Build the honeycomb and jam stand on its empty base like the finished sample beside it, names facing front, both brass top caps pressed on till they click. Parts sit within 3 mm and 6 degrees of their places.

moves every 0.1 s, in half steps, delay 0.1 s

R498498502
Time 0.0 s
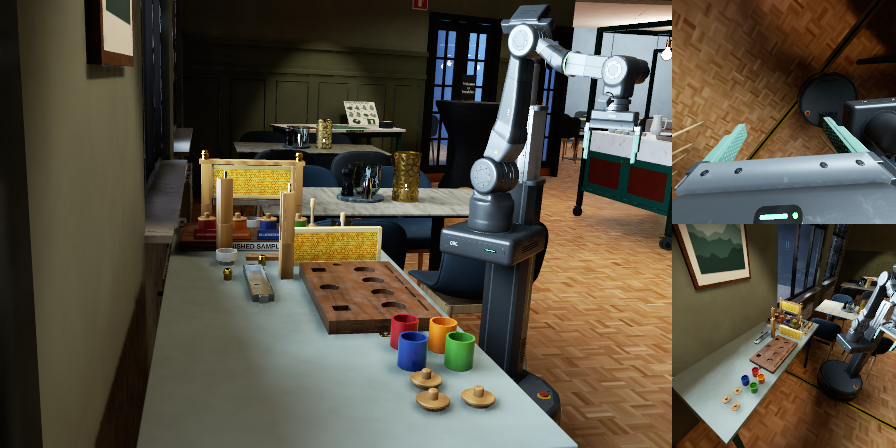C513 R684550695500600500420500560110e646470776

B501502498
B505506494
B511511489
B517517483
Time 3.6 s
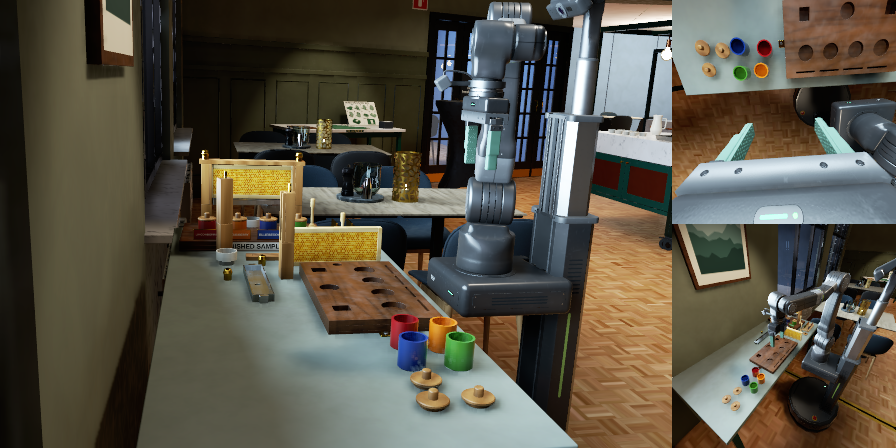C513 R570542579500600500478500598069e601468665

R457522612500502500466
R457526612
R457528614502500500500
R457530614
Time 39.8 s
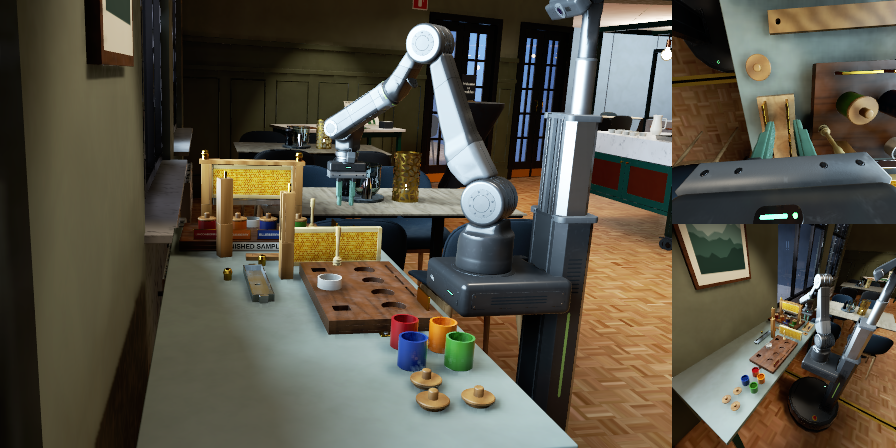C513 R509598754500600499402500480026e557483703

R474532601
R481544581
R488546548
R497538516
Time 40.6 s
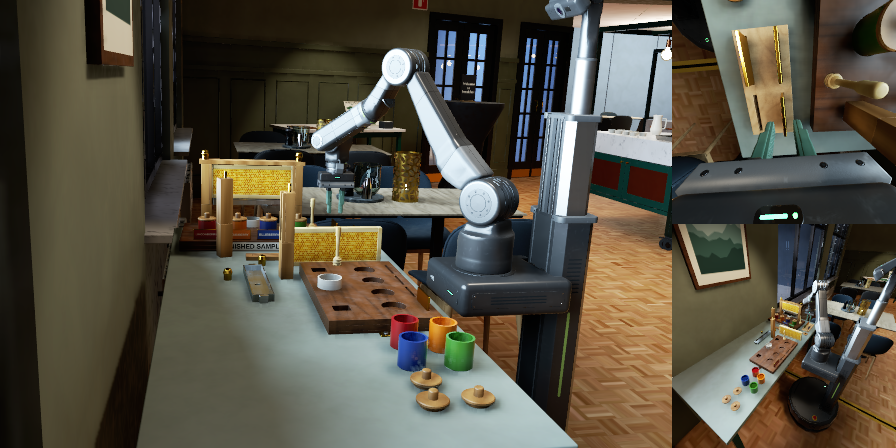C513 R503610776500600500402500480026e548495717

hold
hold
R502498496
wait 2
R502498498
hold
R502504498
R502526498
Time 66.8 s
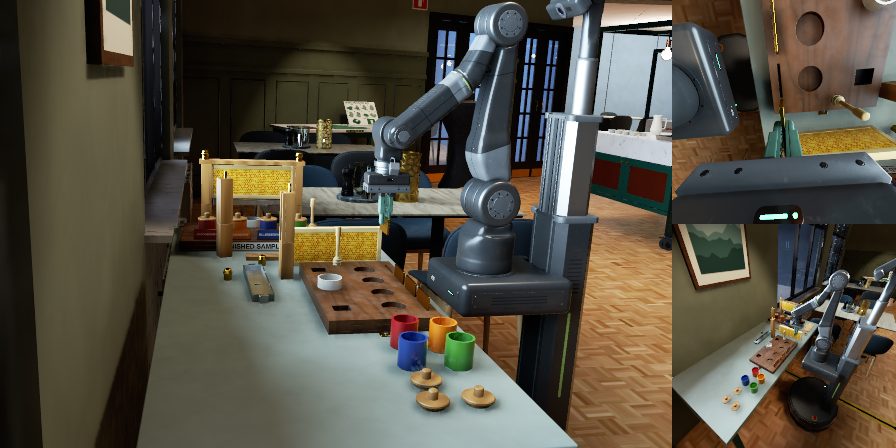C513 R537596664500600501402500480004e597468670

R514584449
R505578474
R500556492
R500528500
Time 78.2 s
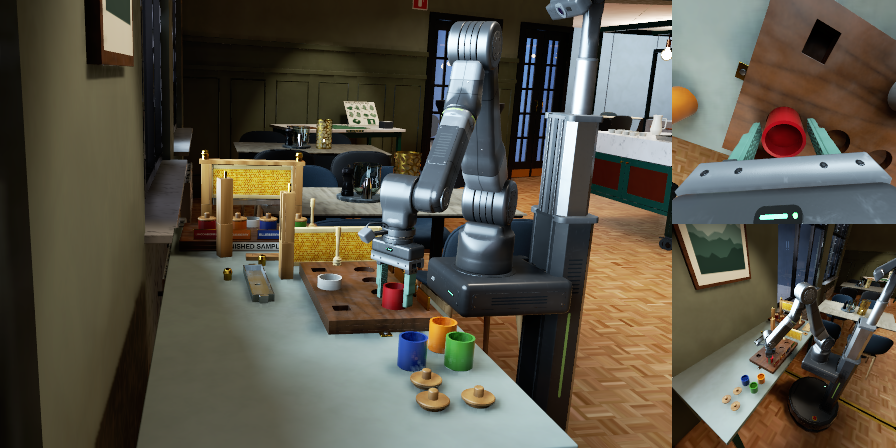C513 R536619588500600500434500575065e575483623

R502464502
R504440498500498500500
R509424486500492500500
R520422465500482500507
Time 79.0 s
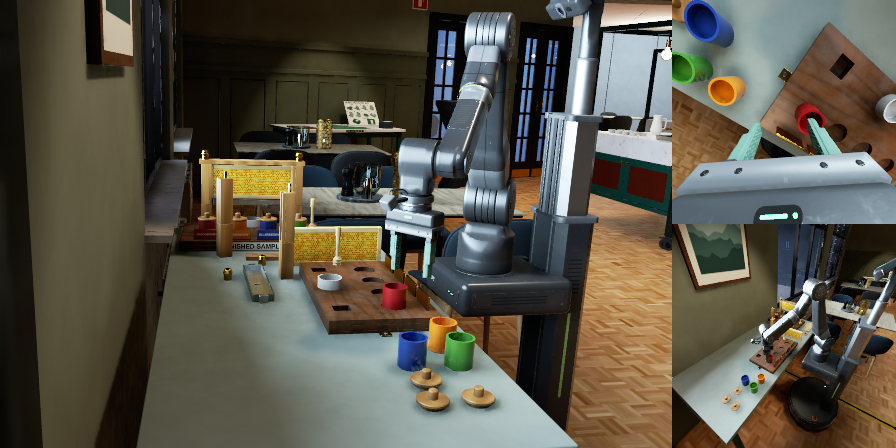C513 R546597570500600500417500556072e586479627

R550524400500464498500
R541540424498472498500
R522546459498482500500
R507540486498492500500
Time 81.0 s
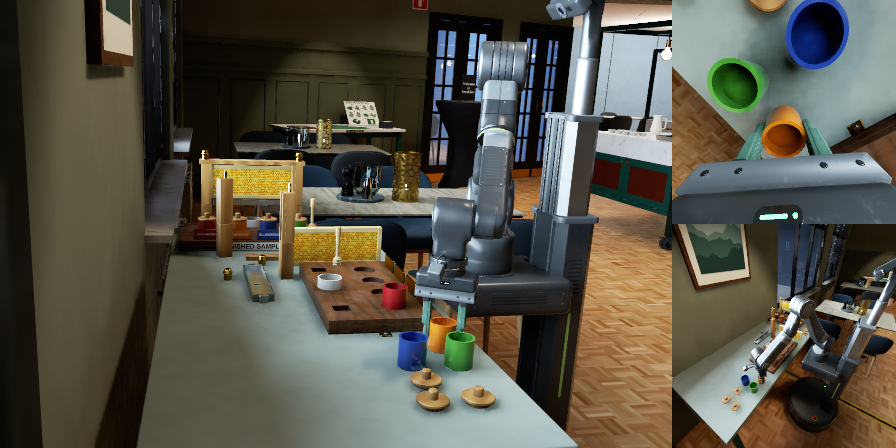C513 R556623550500600500405500532051e586494603

R500472502
R498444504
R495412514498504500500
R491396530500508500500
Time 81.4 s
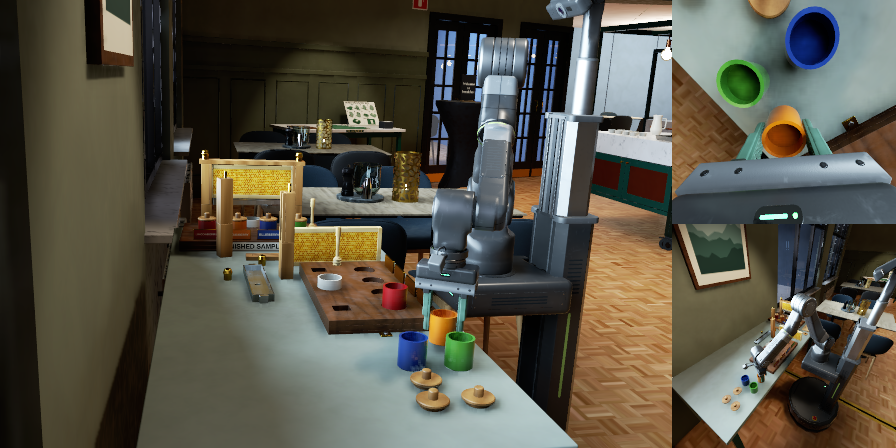C513 R556614550500600500405500533051e587488610

R477408561500510500500
R464436589500512500500
R457468608500512500500
R455492616502512500500
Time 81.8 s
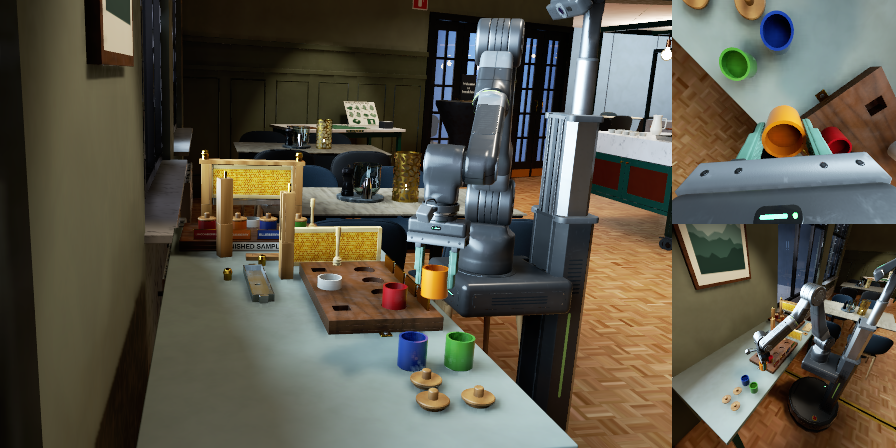C513 R550597565500600499409500540051e587478628

R455506618502514500500
R455510620500514500500
R453512620500512502500
R455518616502512502500
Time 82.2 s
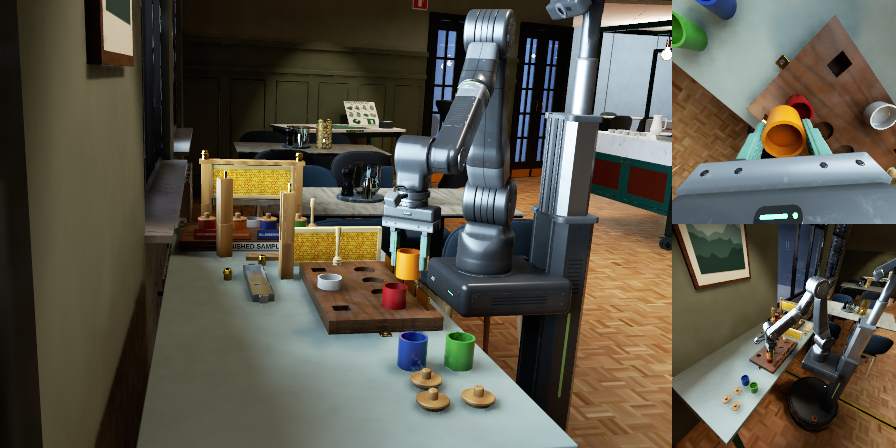C513 R539599591501600499413501549051e584474641

R464536597502510500500
R473554571502506500500
R484558537502504502500
R495550512500502502500
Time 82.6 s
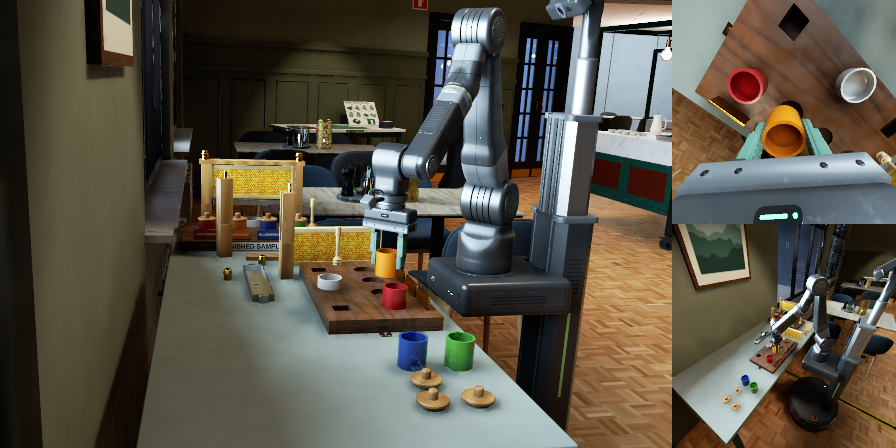C513 R532608610500600500416500555051e577476640

R500528502
hold
R502498502
hold
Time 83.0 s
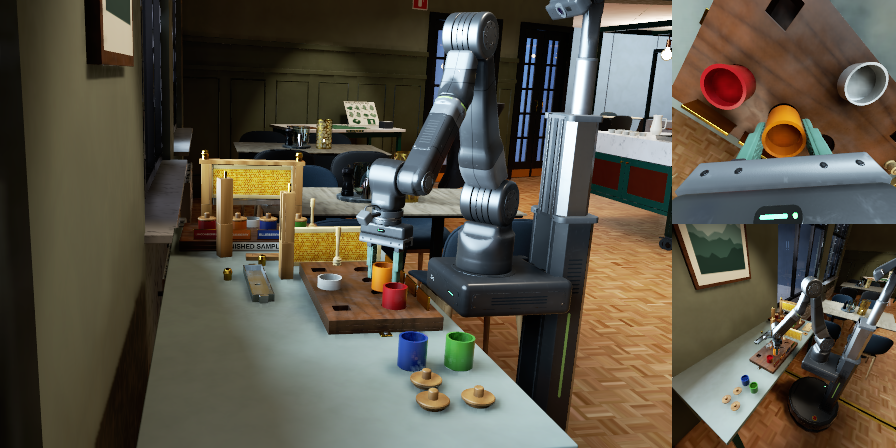C513 R531613610500600500417500555051e575477638

hold
R500502502
R502508502
R502510502
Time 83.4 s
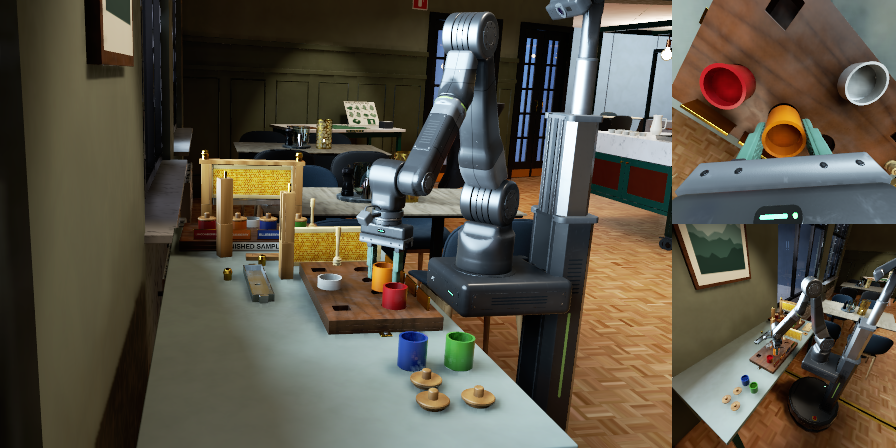C513 R532614610500600500417500555051e574478637

R502510502
R500510502
R500510502
R500508500
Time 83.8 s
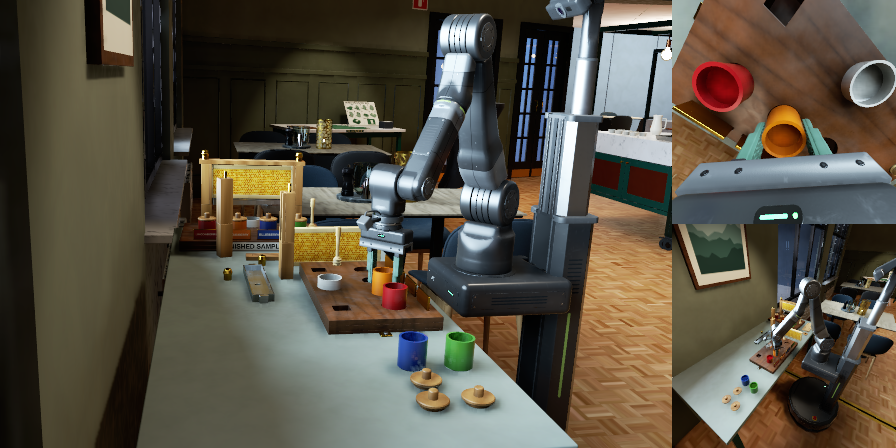C513 R532617610500600500417500555051e572479635

R502508500
R502508502
hold
hold
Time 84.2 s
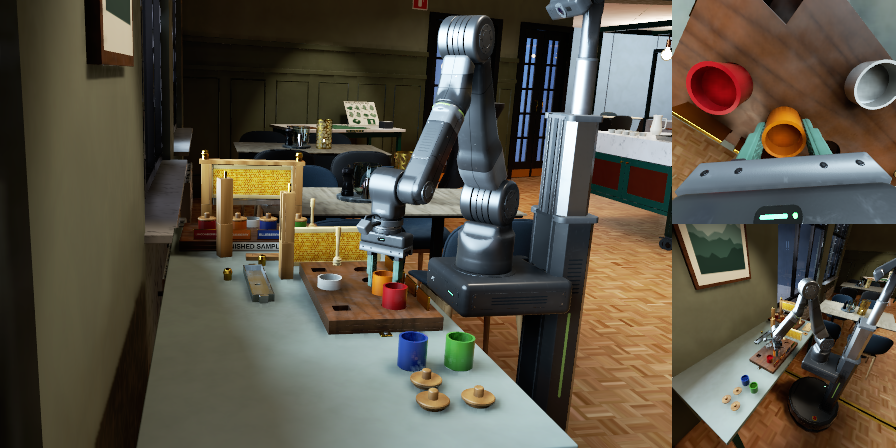C513 R532618610500600500417500555051e572479634

R500498502
hold
hold
hold
R502500502500500500514
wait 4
R500498500
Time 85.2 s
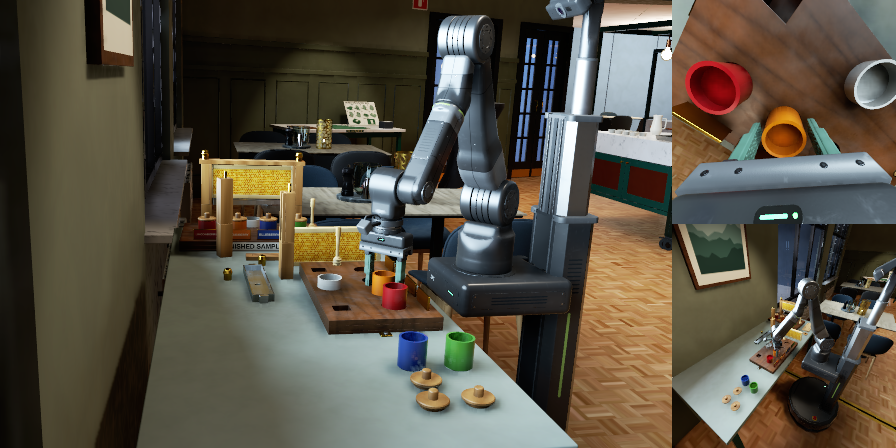C513 R532618610500600500417500555065e572479634

R500496500
R500478502
R500456500
R502436492
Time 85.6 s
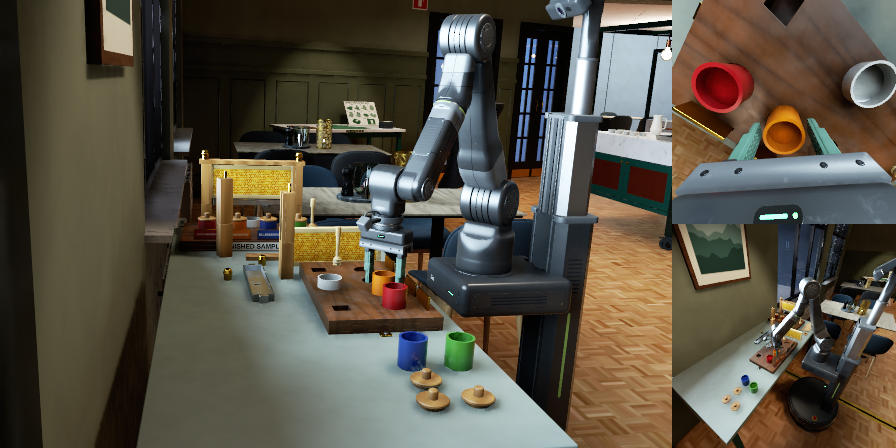C513 R532613610500600500417500555065e574477637

R505426478500500500507
R506434442
R508450406
R509470386
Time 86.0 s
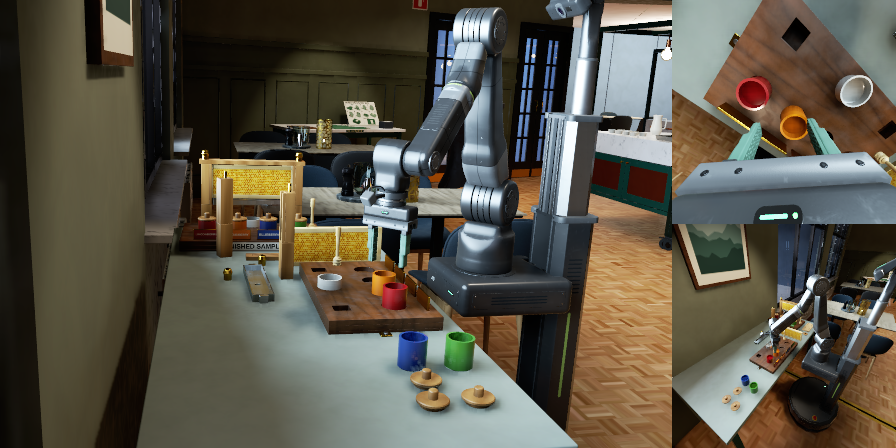C513 R533599598499600500417500555072e581475641

R509484380
R511492378
R511496378
R511496380
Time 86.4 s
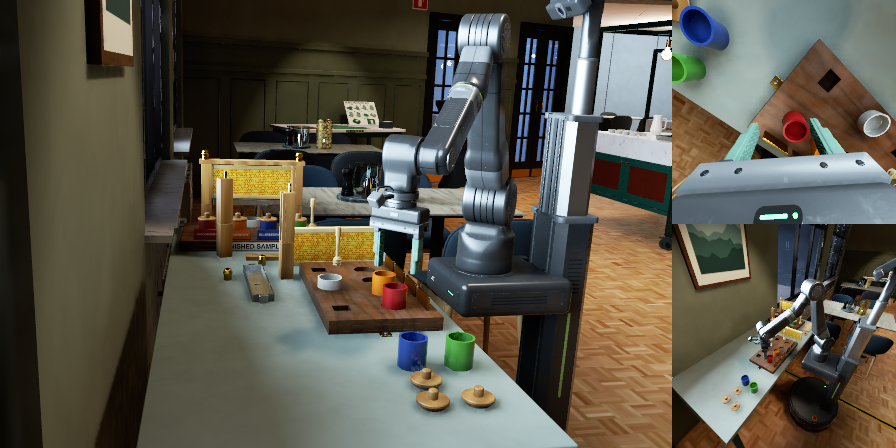C513 R536597570500600501417499555072e581480627

R509496380
R509500380
R511506382
R511522390
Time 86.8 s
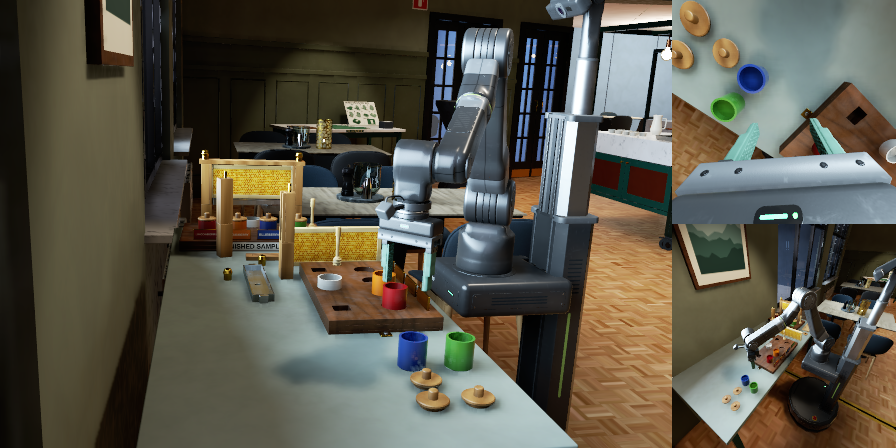C513 R538597543500600501417499555072e580490610

R508536404
R505544440
R503542476
R502524498
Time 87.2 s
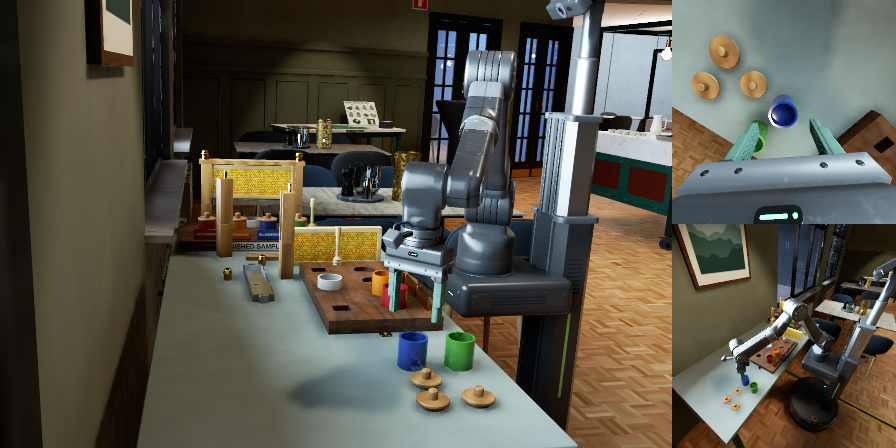C513 R540606529500600501417499555072e579499599

R500508502
hold
hold
R502514504
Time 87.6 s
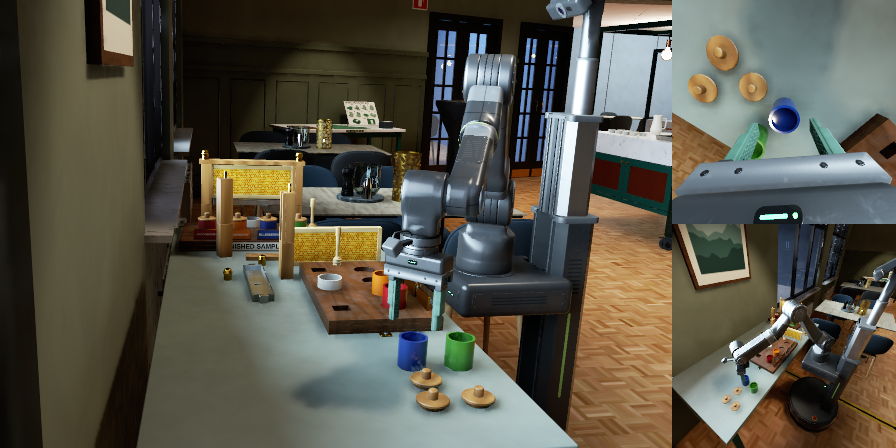C513 R539608529500600500417500555072e578501598

R502534504
R502550502
R500554502
R500546502
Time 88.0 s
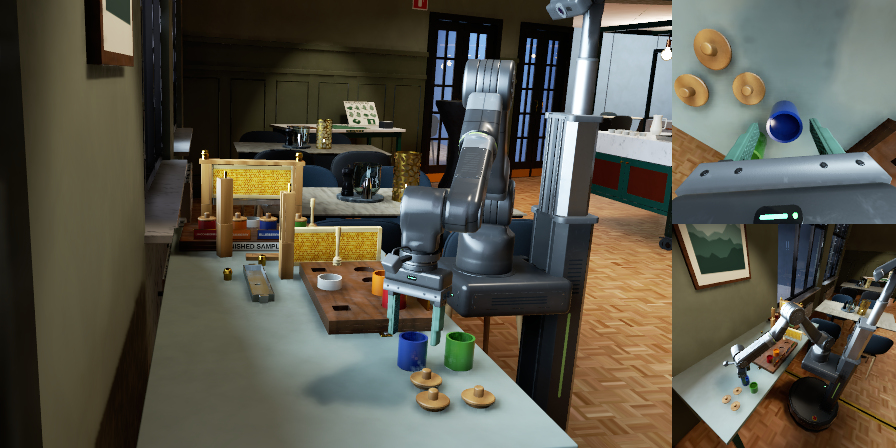C513 R540618529500600500417500555072e577505594

R500534504500500500469
R502516504
hold
hold
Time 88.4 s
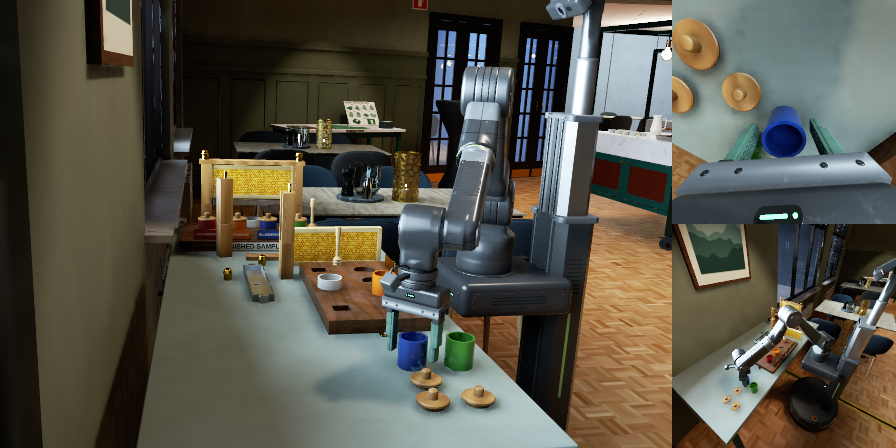C513 R540623529500600500417500555072e577507592

hold
hold
R500494502
R500476502
R500452508
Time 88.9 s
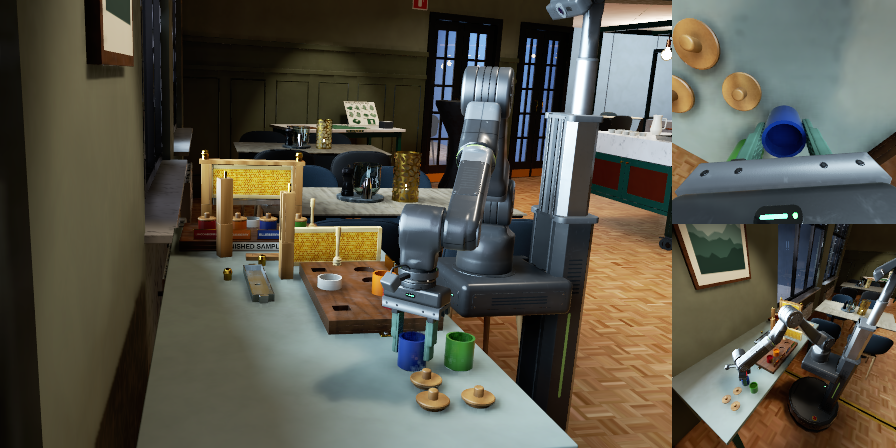C513 R540623529500600500417500555052e577507592

R499430532
R495420560
R492428584
R492446602
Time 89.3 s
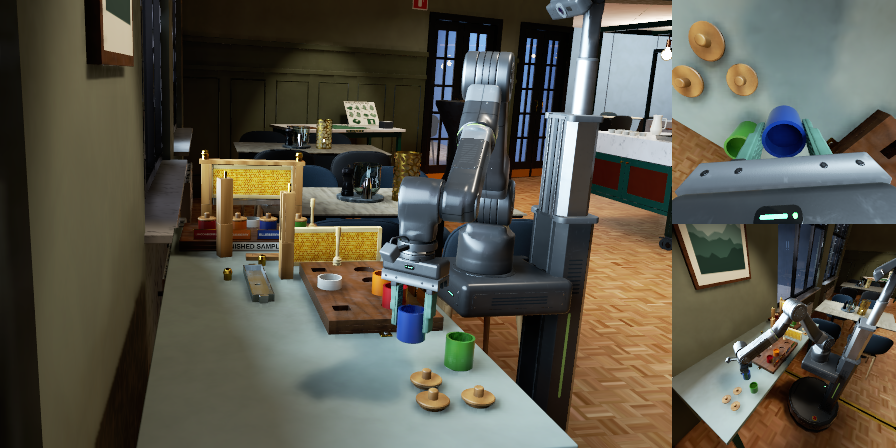C513 R538607538500600500417500555052e578494606

R489462612
R489470614
R487478616
R487484618
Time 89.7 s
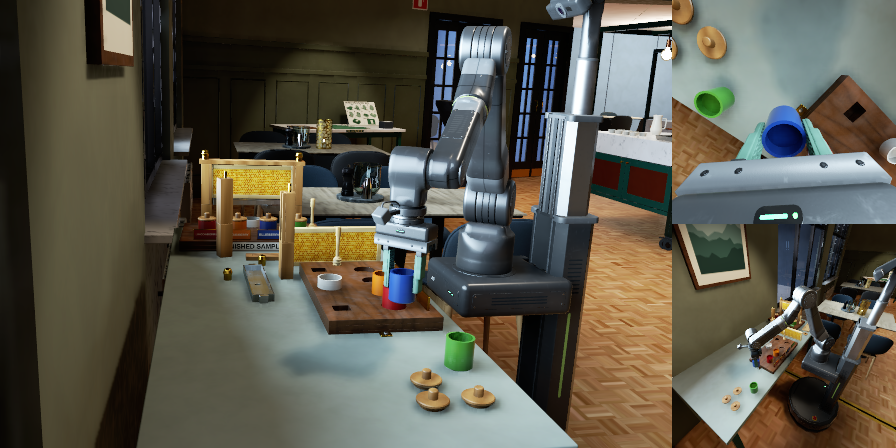C513 R536600559500600500417500555052e579485619

R489486618
R489488618
R489490618
R489490618
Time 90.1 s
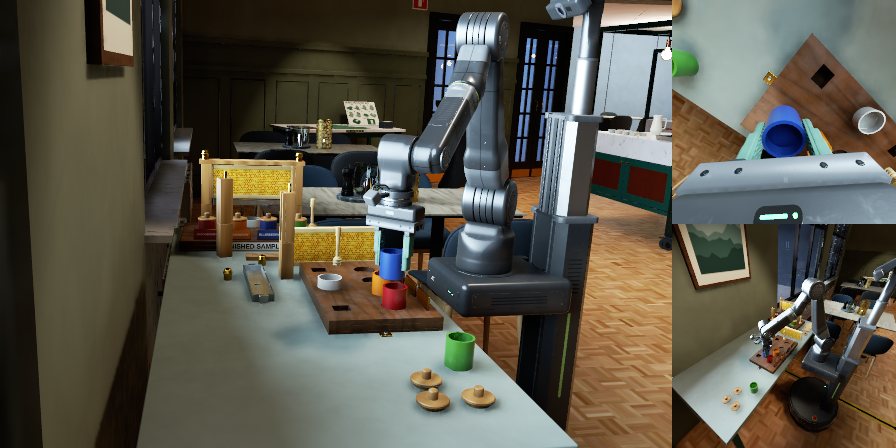C513 R532597588500600500417500555052e581475639

R487494618
R487502618
R489514616
R489526610
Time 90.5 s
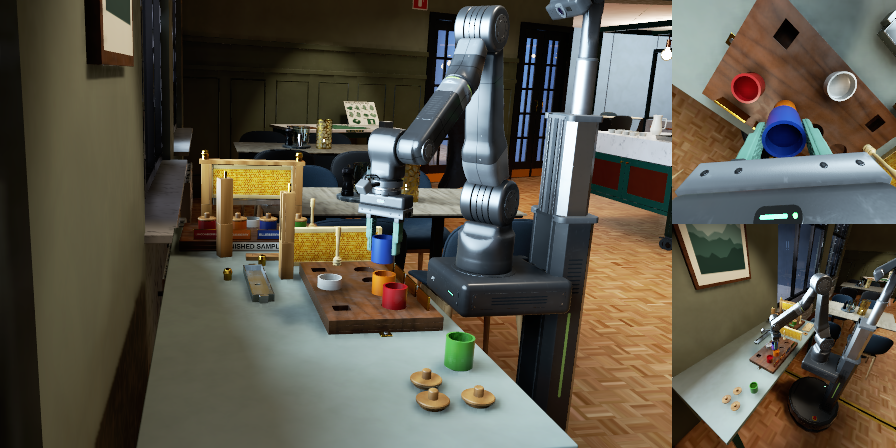C513 R529597614500600500417500555052e583472651

R490546592
R491564568
R494560538
R499546514
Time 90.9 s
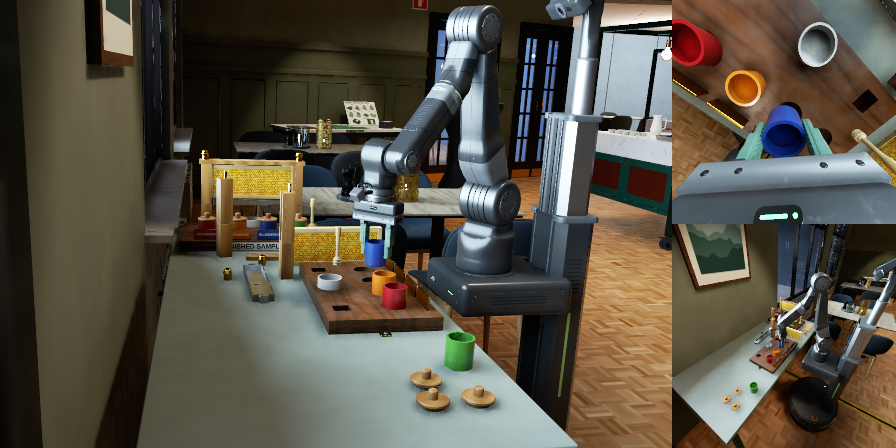C513 R527608632500600500417500555052e575474650

R502524502500500500500
hold
hold
R500498500
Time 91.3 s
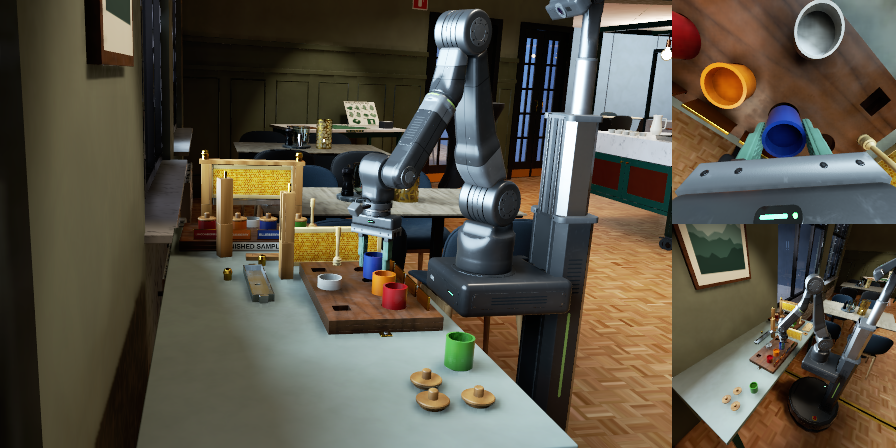C513 R527613632500600500417500555052e572475648

R500502500
R500508502
R502510502
R502510502
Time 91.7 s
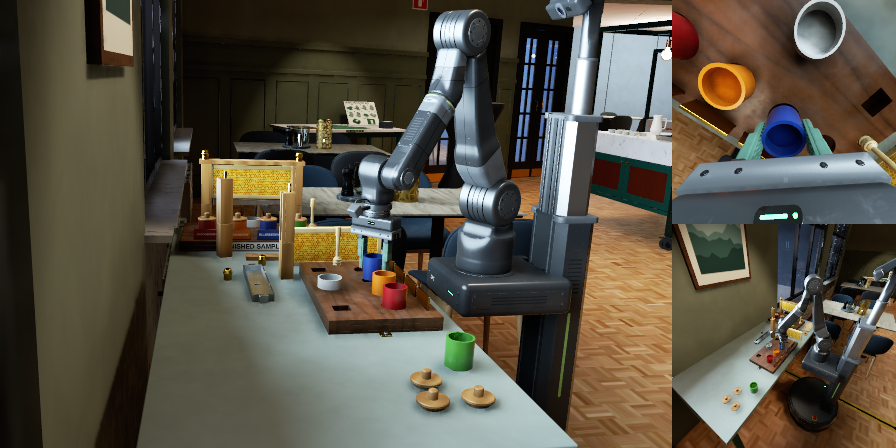C513 R527615633500600500417500555052e571476647

R500510500
R500510500
R500510502
R502508502
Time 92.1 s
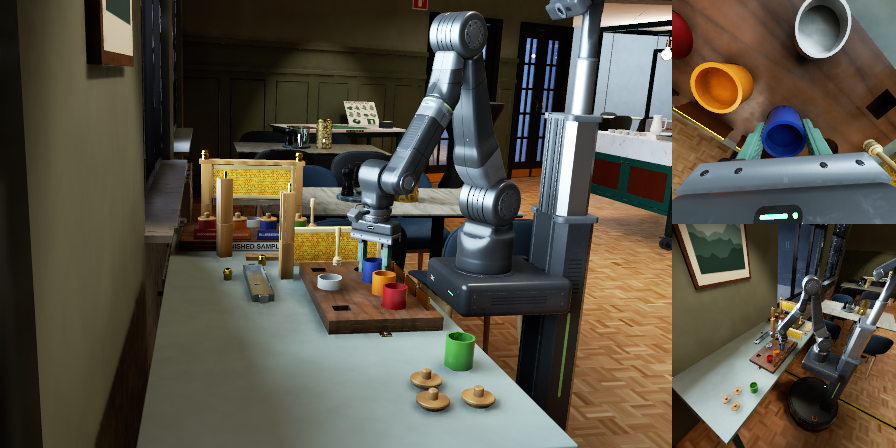C513 R527617633500600500417500555052e568477645

R502508500
hold
hold
R500502500500500500513
hold
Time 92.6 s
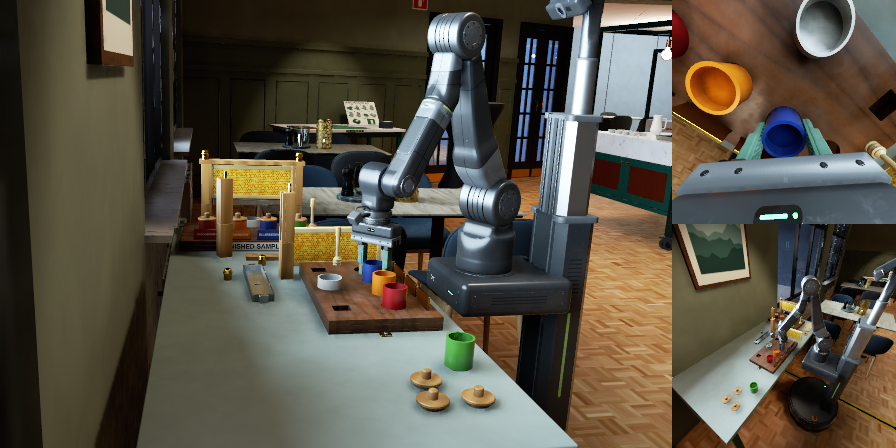C513 R527618633500600500417500555052e568477644

hold
hold
R500494502
R500472502
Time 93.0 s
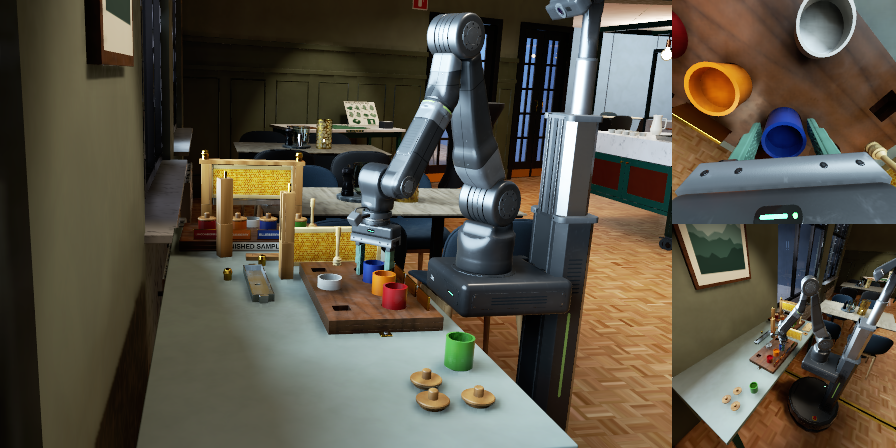C513 R527619632500600500417500555065e568477644

R502450498
R506432490
R511426474500500500507
R521438441
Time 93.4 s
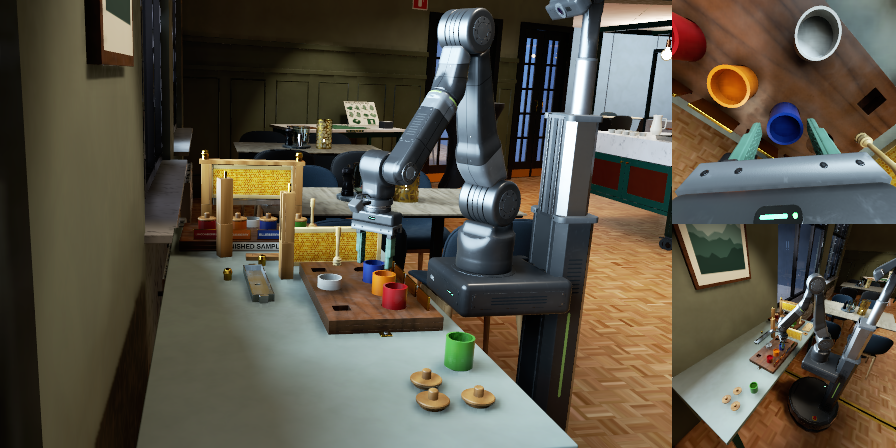C513 R528607631500600500417500555065e579472652

R530456409
R535472391
R537484385
R537494385
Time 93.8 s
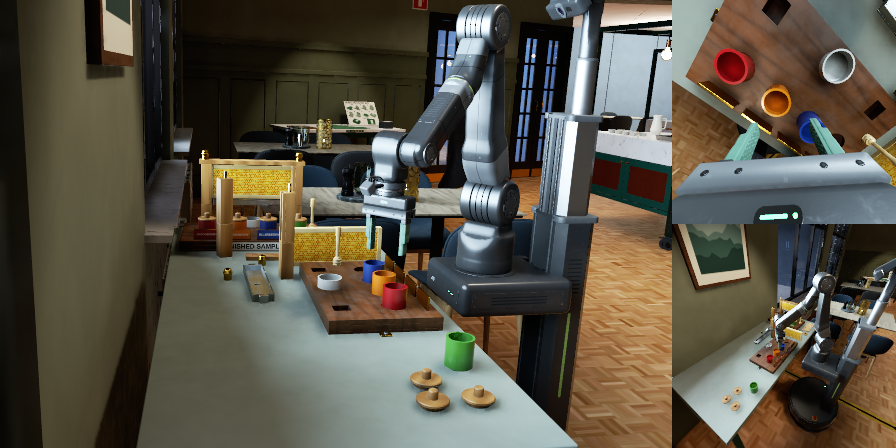C513 R535598610500600501417499555072e585472648

R537498385
R537500385
R537500383
R537500383
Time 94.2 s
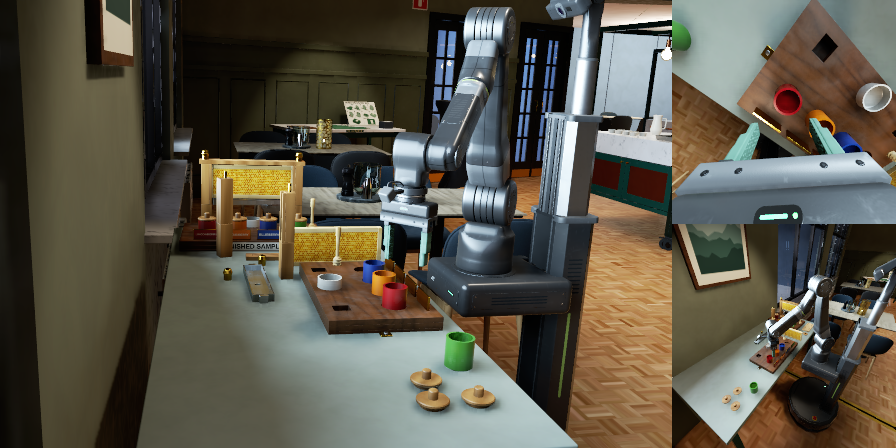C513 R543597585500600501417499555072e586475635

R537498385
R537498387
R537500385
R537504385
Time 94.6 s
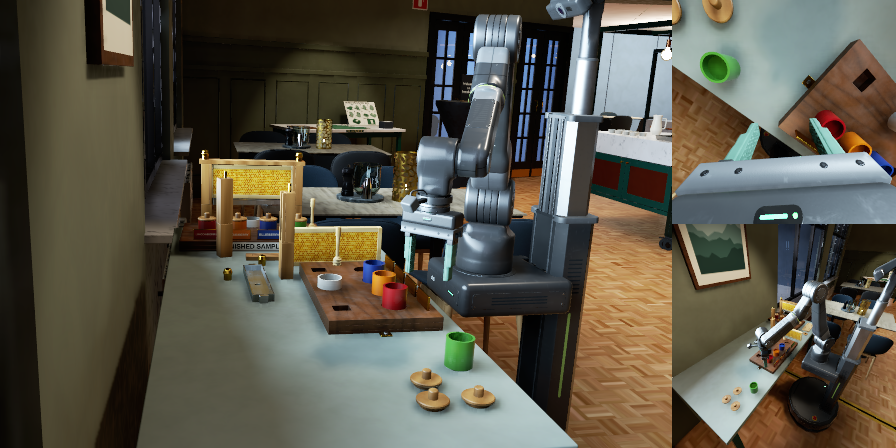C513 R552596559500600501417499555072e588482621

R535512389
R532526399
R528540417
R516544453
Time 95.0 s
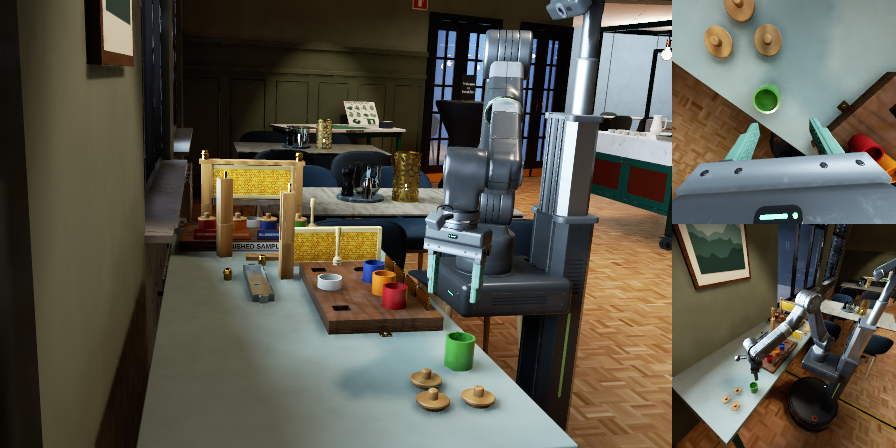C513 R560601535500600501417499555072e590492605

R507540482
R500522498
hold
hold
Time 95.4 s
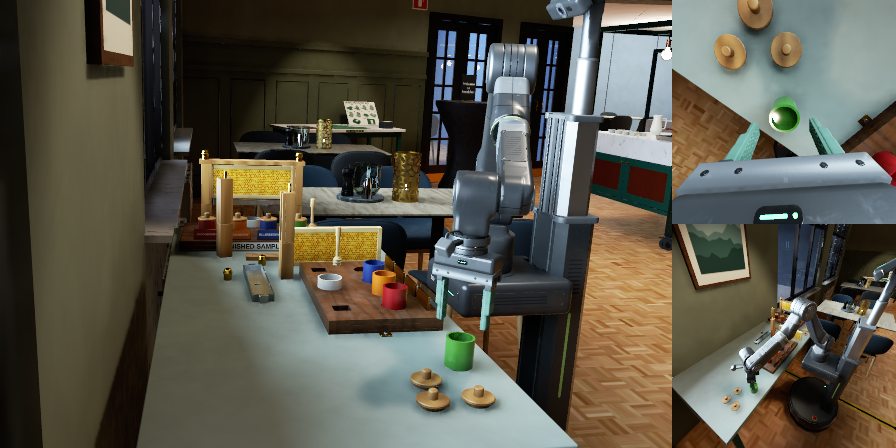C513 R561608531500600501417500555072e590495601

hold
R500516502
R500536502
R500550502
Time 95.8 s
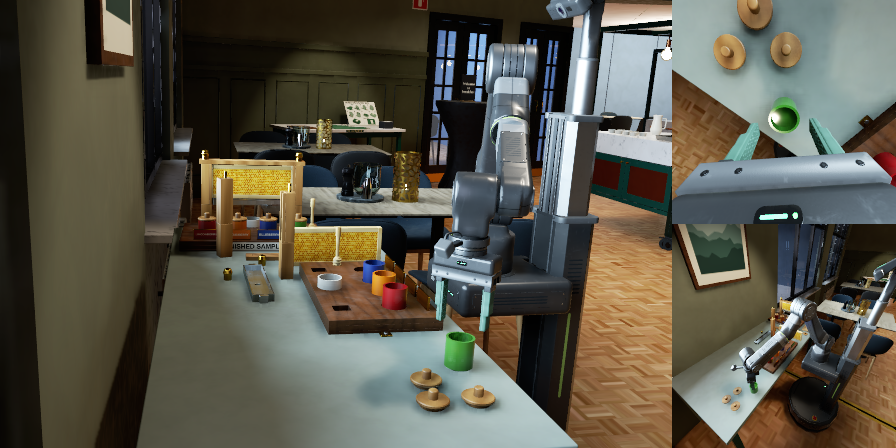C513 R561610531500600500417500555072e589497599

R500554502
R500546502
R500534502498500500470
R502516502
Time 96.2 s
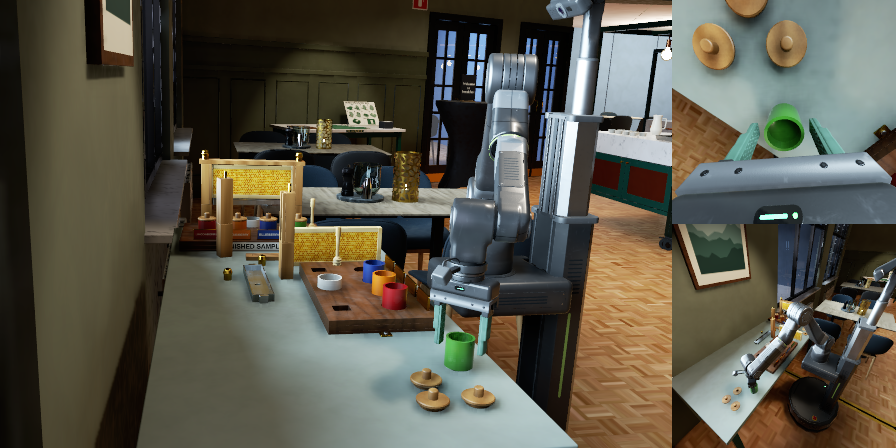C513 R561620531500600501417500555072e589501595

R502504504500500500500
R500498502
hold
hold
